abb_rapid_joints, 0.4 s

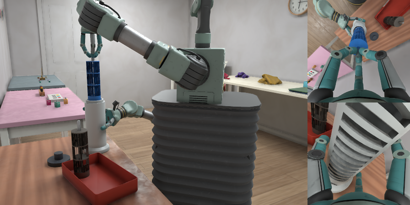R joints 20 15 -32 106 -128 46 -137, 515 64 862, 46 87 -14, 88 -47 -1, 142, tips 0 -82 146, 71 42 146, -71 42 147. L joints 120 17 -85 74 -119 140 134, 495 75 1188, 1 -1 -100, -58 82 -1, 6, tips 0 9 146, 11 -6 146, -10 -5 146. Torso joints 312. Base. Camera -80 1092 1224, 27 -94 -22, -96 -28 0
T_ROB_R: MoveAbsJ [19.9,15.0,-32.1,106.1,-128.0,46.0,-137.4], vmax, fine, tool0;
T_ROB_R: g_MoveTo 142.1;
T_ROB_R: Set_thumb [0.0,-82.2,146.3];
T_ROB_R: Set_index [70.8,41.6,146.4];
T_ROB_R: Set_middle [-70.8,41.5,146.9];
T_ROB_L: MoveAbsJ [120.4,16.9,-85.4,74.4,-118.9,140.3,134.0], vmax, fine, tool0;
T_ROB_L: g_MoveTo 5.8;
T_ROB_L: Set_thumb [0.0,9.2,145.7];
T_ROB_L: Set_index [10.5,-6.0,146.0];
T_ROB_L: Set_middle [-10.0,-5.5,146.2];
Set_torso [312.2];
Set_base [0.0,0.0,0.0];

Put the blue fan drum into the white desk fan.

T_ROB_R: Set_thumb [0.0,-81.7,146.1];
T_ROB_R: Set_index [70.7,41.5,146.5];
T_ROB_R: Set_middle [-70.3,41.6,146.5];
T_ROB_L: MoveAbsJ [109.9,20.2,-81.4,86.0,-121.6,133.7,145.3], vmax, fine, tool0;
T_ROB_L: g_MoveTo 0.0;
T_ROB_L: Set_thumb [0.0,-5.6,137.8];
T_ROB_L: Set_index [-9.3,4.3,133.0];
T_ROB_L: Set_middle [10.0,5.7,132.3];
Set_base [-0.1,0.0,0.0];
